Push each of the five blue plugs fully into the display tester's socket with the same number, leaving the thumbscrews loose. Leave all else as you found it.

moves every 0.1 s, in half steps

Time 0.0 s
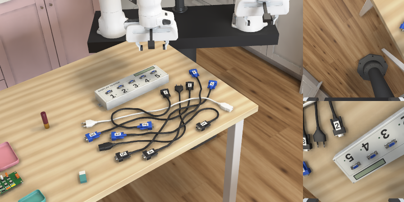C539 R489722608500600500400500501080e447625710 L595706619500600500400500501080e611615731

hold
R498502495499506497500 L497500492497504503500
R495506485497514497500 L488502481493510506500
R491512473498522495500 L478506468490516509500
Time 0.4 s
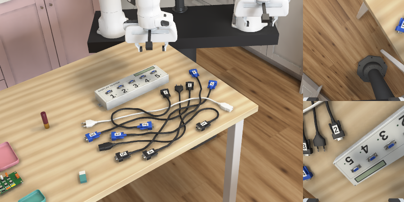C539 R489722605502600499400502509080e447625709 L593707616497600497400497507080e611615730

R490514464497528490500 L472508455484520513500
R487514461496534488500 L470508450481524516500
R485514460496534488500 L467508447479526516500
R488516459498534489500 L465508446479524516500
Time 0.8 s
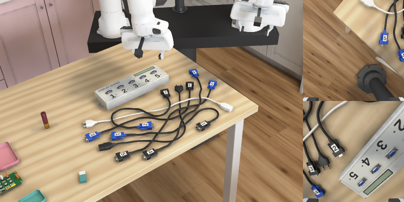C539 R486726597510599495407511534080e447628704 L586708605483597485404488527080e610617724

R486516458498536489500 L467510447478524513467
R487516461498534489500 L467508447476524512500
R488514459497534486500 L464506448474524512500
R488518459499534485500 L467508447474524512500
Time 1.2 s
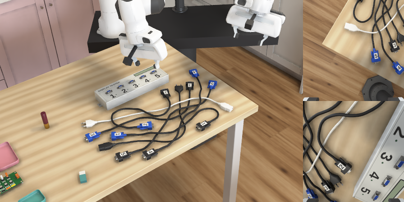C539 R483729587518598490421520558080e447632699 L578710593471592473413486547068e608620716

R486516458501534485460 L468508448474522512500
R486516458500534487460 L467508447472522511500
R487516461501534485460 L466508449470522510500
R487516461502532484500 L468508448471520508500
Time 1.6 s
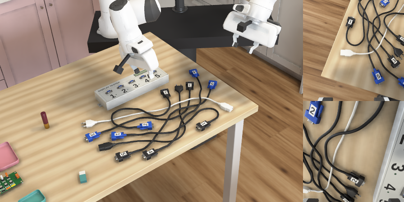C539 R480733578525596486442527577080e446637693 L571712581458582461424491564047e608624707

R486516458504532484500 L468508449473518509500
R488516459504532484500 L471504457476516508500
R488518459504532484500 L480502467482512504500
R485518460504534484469 L488502481489506502500
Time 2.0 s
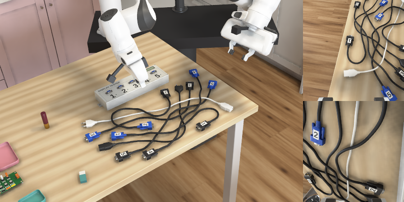C539 R477737569533593482467529590040e445644687 L566713573450574454432499573047e608629699

R485518460504532482500
R489516462506532483500
R488518459506532483500
R488518459507530481500
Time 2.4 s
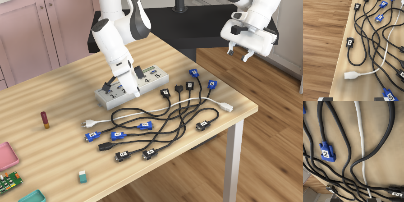C539 R474741560540589478495526596030e444651681 L565713572450573453432500573047e609630698

R485520460507530481500
R488518459507530481500
R488518459510530480500
R486522458510530480500
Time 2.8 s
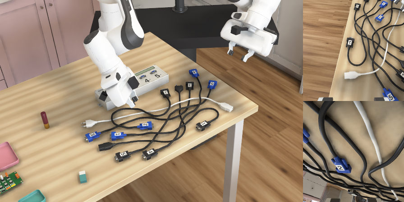C539 R471745551547585474522517596030e441661675 L565713572450573453432500573047e609630698

R485524460510530480500
R489524462510528480500
R485524460510528480500
R489526466509522482500
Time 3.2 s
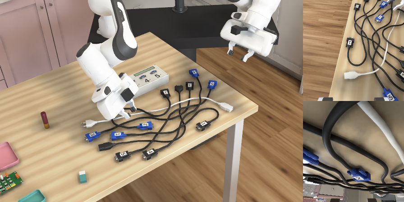C539 R468750542553580471544504590030e439673671 L565713572450573453432500573047e609630698

R492526476505516487500
R494518487503510493500
hold
hold
